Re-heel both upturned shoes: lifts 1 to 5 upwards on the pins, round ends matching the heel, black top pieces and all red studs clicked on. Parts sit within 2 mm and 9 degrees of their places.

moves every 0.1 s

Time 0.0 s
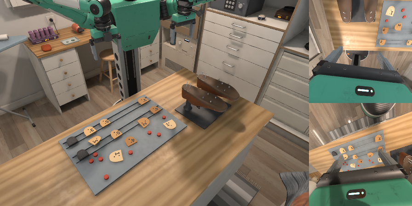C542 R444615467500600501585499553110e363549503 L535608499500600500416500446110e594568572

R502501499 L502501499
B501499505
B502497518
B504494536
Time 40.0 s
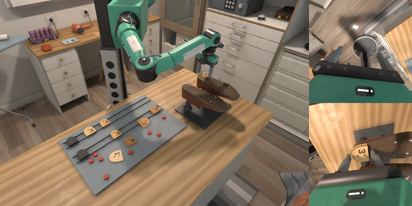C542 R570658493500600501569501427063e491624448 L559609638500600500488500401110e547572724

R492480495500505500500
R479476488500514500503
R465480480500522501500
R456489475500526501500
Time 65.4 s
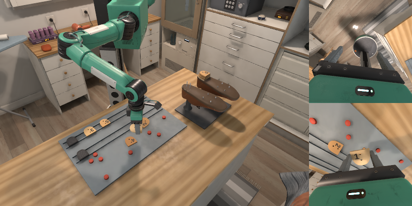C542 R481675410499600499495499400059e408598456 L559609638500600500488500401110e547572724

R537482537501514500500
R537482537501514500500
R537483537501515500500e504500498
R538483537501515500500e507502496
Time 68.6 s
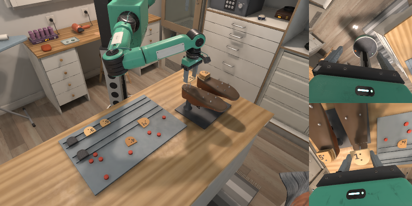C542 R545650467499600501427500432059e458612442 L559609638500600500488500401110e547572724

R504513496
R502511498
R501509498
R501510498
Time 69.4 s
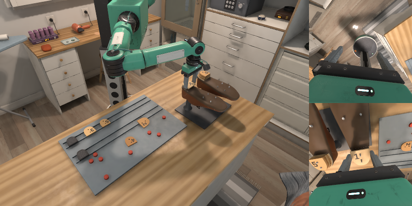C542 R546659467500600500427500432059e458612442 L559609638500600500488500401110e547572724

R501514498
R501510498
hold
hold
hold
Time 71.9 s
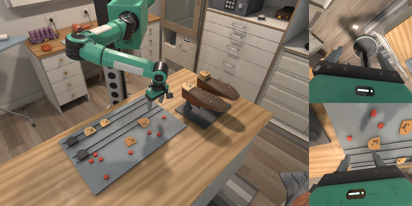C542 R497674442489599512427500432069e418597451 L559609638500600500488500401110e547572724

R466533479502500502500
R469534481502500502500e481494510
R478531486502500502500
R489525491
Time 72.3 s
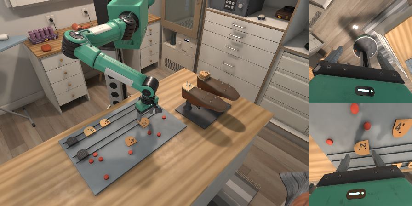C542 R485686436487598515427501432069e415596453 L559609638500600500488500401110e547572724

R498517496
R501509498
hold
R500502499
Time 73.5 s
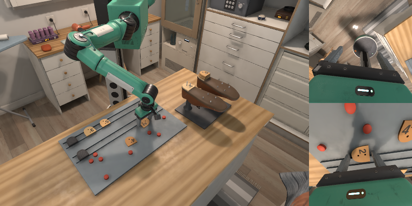C542 R485695436486598515426500432069e418597451 L559609638500600500488500401110e547572724

hold
R501502498500500500476
hold
R501502499
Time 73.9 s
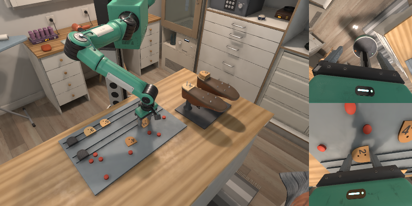C542 R485695436486598515426500432055e418597451 L559609638500600500488500401110e547572724

hold
hold
hold
R501493499
R504483500500498500500
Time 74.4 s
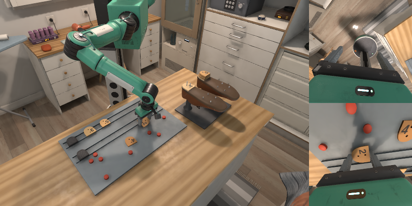C542 R485693436486598515427500432055e418597451 L559609638500600500488500401110e547572724

R512473505499489499500e486496507
R522468511499479498500e492499504
R530467514498473497500e498502501
R535468516498470497500
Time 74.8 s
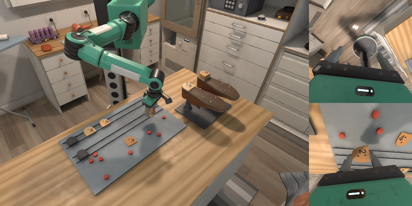C542 R495679441486599508451500413055e417597451 L559609638500600500488500401110e547572724

R537470518499469497500
R537472518500469497500
R538472519500469496500
R539472519500469496500
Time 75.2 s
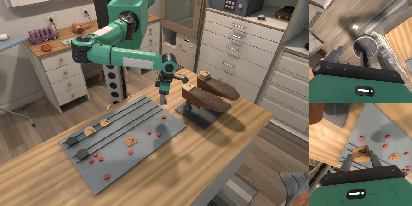C542 R510666449489599501494501400055e425600448 L559609638500600500488500401110e547572724

R539472519500469496500
R539472520501469496500
R539472520502469496500
R538472520502469496500
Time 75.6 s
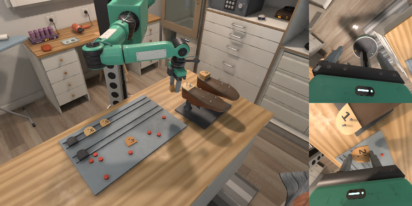C542 R526653458495600499538501408055e437605444 L559609638500600500488500401110e547572724

R537473519502470496500
R535476518502473497500
R527483514502481498500
R519490509501490499500
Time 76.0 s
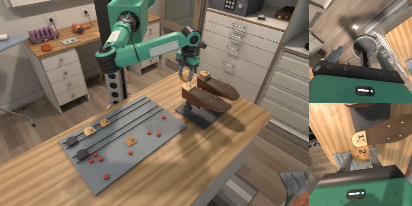C542 R539644465499600500567501426055e451609442 L559609638500600500488500401110e547571724

R510497504501496500500
R504503500
hold
hold
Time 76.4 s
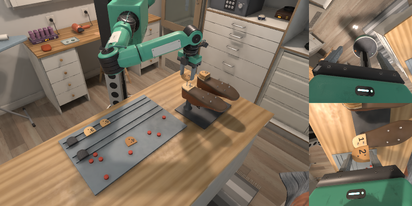C542 R540644465499600501568501427055e454610442 L559609638500600500488500401110e547571724

hold
R505509503500500499500
R509515507
R510518507
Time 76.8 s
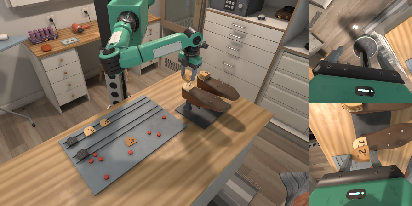C542 R542647467500600501568501427055e455610442 L559609638500600500488500401110e547571724

R509517505
R506516503500500500500
R504514502
R502511500
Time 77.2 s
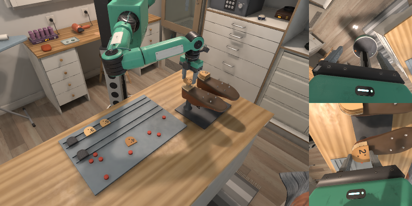C542 R544653469500600501568501427055e457612442 L559609638500600500488500401110e547571724

R501510499
R501512498
R501515498
R501516499
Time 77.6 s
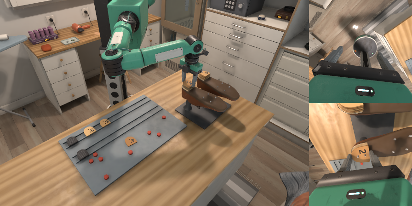C542 R544657469500600501568500427055e457612442 L559609638500600500488500401110e547571724

R501516499
hold
R502505498
hold
hold
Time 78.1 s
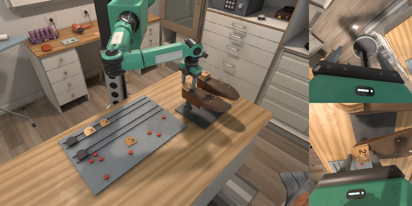C542 R544660469500600501568501427055e456612442 L559609638500600500488500401110e547571724

R501502499500500500510
hold
hold
hold
R501501499
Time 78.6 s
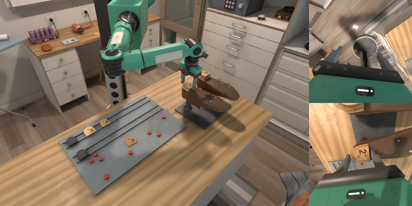C542 R544660469500600501568501427065e456612442 L559609638500600500488500401110e547571724

R501493498
R497485497500501500503
R482482491500506500500
R465486484500512500500
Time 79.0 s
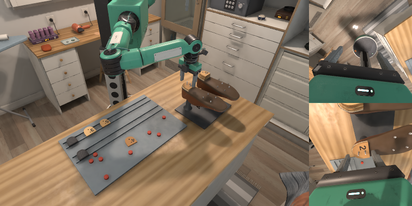C542 R541655468500600500566500425068e453610442 L559609638500600500488500401110e547571724

R453494479500517500500e443481506
R449502478500518500500e437484511
R449508478501519500500e436484516
R450511478501518501500
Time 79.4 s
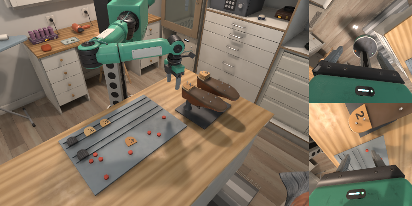C542 R520653460501600500545500411068e430603446 L559608638500600500488500401110e547571724

R450513478500518501500
R450514478500518500500
R449515478500518500500
R450515477500518500500e447487534
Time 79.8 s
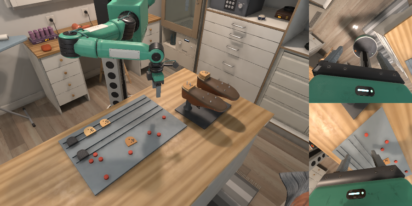C542 R498658451501600500520500402068e408596456 L559609638500600500488500401110e547571724

R450516477500519501500e450490535
R450516477500519501500e455490536
R450516478500518500500e457491538
R450516478500518500500e461492538
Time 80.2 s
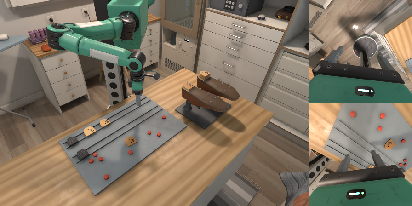C542 R477664443500600500493500400068e392593469 L559609638500600500488500401110e547572724

R449516478500519500500e464494538
R450516478500519501500e469496535
R449516477500518501500e472497534
R449516477500518500500e475498533
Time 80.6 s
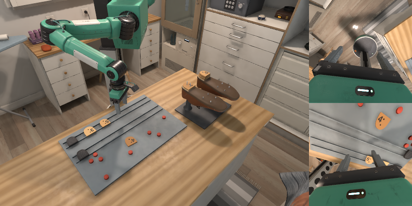C542 R455670434500600500467500406068e382592480 L559609638500600500488500401110e547572724

R450516478500518500500e476500532
R449516478500519500500e479500530
R450517478500519501500e481502527
R452519478500518501500e484505523
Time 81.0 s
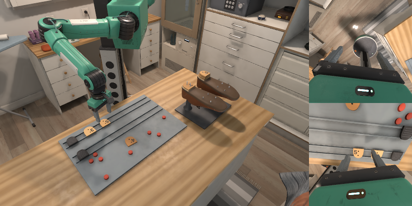C542 R434676426500600500443500418068e376593488 L559609638500600500488500401110e547572724

R455523480500517500500e486507520
R461525483500515500500e491498515
R475524488500511501500e497489508
R489521493500506501500e502484502
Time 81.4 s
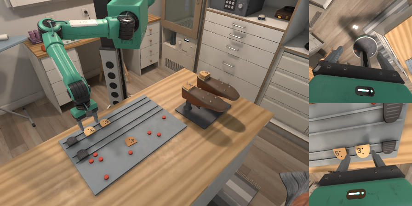C542 R417685420500600500427500432068e375595489 L559609638500600500488500401110e547572724

R499513497e500488504
R500506499500501500500e495492510
R500502499
hold
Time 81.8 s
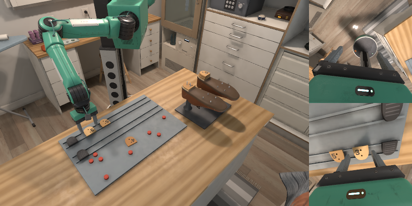C542 R417688419500600500425500434068e376592487 L559609638500600500488500401110e547572724

hold
hold
R502508497500500501500e500491503
R502514496e504486499
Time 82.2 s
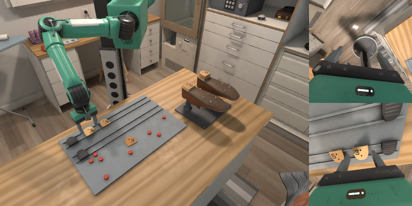C542 R417689419499600500425500434068e377592486 L559609638500600500488500401110e547572724

R502516497e505487498
R501514498e502490501
R501509499
hold
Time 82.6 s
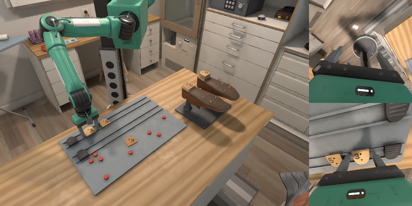C542 R417694419499600500425499434068e381589482 L559609638500600500488500401110e547572724

hold
R500502498500500500475
Re496492508
hold
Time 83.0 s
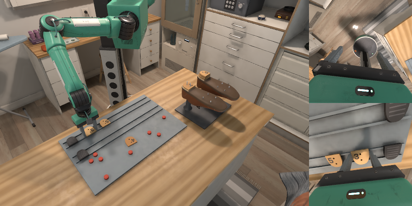C542 R417694419499600500425499434053e381589482 L559609638500600500488500401110e547572724

R501503499e498489507
Re496493508
hold
hold
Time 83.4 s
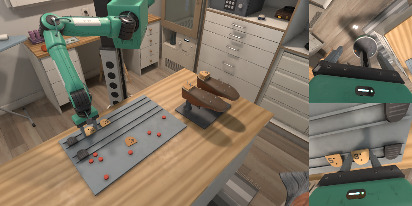C542 R417694419499600500425499434053e382587482 L559609638500600500488500401110e547572724

hold
R501494499
R505484501
R517476506
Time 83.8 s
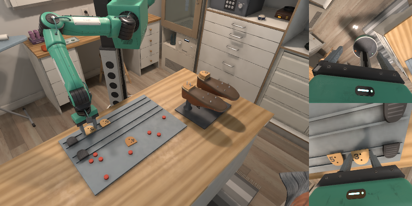C542 R418691419499600500425499434053e382585483 L559609638500600500488500401110e547572724

R531474513
R542476517e501478510
R547479519e503481507
R549482519501499500500e505483504
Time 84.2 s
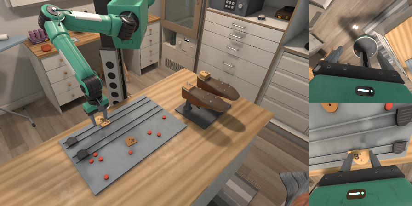C542 R433680426499600500425499434053e385577483 L559609638500600500488500401110e547572724

R550484519e507484501
R551485520e506487500
R550485520e507489498
R549485520e508490497
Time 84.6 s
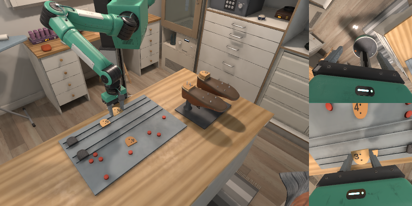C542 R454673434499600500425499433053e391573478 L559609638500600500488500401110e547572724

R550484520500499500500e511492494
R550485520e511495492
R550485520e513497490
R550485520e515499489
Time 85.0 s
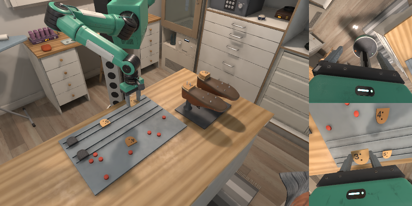C542 R475665443499600500426499433053e399573470 L559609638500600500488500401110e547571724

R550484520e517502487
R550484520e519505484
R550485520e522508482
R551485520
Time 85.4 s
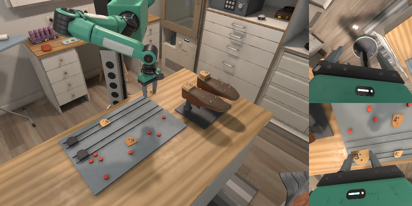C542 R495658452499600500426499433053e411576460 L559609638500600500488500401110e547571724

R551485520501499500500
R551484520
R550485520
R550485520
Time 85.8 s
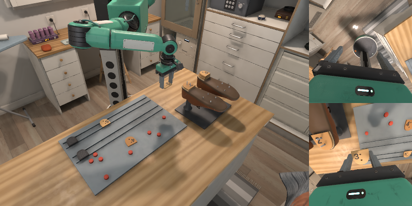C542 R516651460498600500427499432053e427586450 L559609638500600500488500401110e547572724

R550485520500499499500
R548486519
R544487518
R534491513
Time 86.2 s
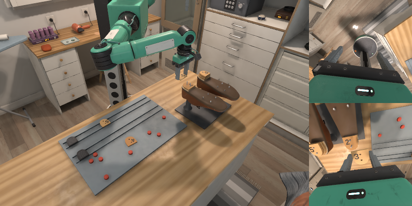C542 R536644469499600500427500431053e450608442 L559609638500600500488500401110e547572724

R523496508e532528499
R512501503
R504504500
R501505499
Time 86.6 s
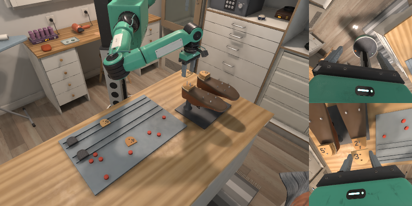C542 R542643471499600500427500432053e459616442 L559609638500600500488500401110e547572724

hold
hold
hold
R505507494
